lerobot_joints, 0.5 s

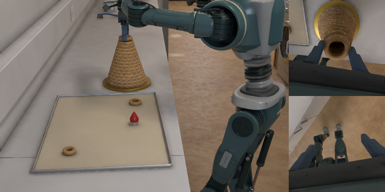R joints 98 50 -82 133 -77 97 -96, 314 -161 222, 0 0 -100, 0 -100 0, 110. L joints 94 17 -82 63 -91 100 76, 570 99 226, 0 0 -100, 49 -87 0, 58. Torso joints 482. Base. Camera -583 1612 689, 53 -76 -37, -82 -57 -1
{"right_j1.pos": 97.8, "right_j2.pos": 50.1, "right_j3.pos": -81.9, "right_j4.pos": 132.6, "right_j5.pos": -76.6, "right_j6.pos": 96.9, "right_j7.pos": -96.3, "right_grip.pos": 100, "left_j1.pos": 94.0, "left_j2.pos": 16.5, "left_j3.pos": -81.5, "left_j4.pos": 62.9, "left_j5.pos": -91.2, "left_j6.pos": 100.4, "left_j7.pos": 75.9, "left_grip.pos": 53, "t1.pos": 482.0, "forward.pos": 0.0, "left.pos": 0.0, "turn_left.pos": 0.0}

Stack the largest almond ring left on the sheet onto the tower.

{"right_j1.pos": 97.8, "right_j2.pos": 50.1, "right_j3.pos": -81.9, "right_j4.pos": 132.6, "right_j5.pos": -76.6, "right_j6.pos": 96.9, "right_j7.pos": -96.3, "right_grip.pos": 100, "left_j1.pos": 93.6, "left_j2.pos": 16.6, "left_j3.pos": -81.7, "left_j4.pos": 63.1, "left_j5.pos": -91.4, "left_j6.pos": 100.1, "left_j7.pos": 76.0, "left_grip.pos": 66, "t1.pos": 482.0, "forward.pos": -0.3, "left.pos": 0.0, "turn_left.pos": 0.0}
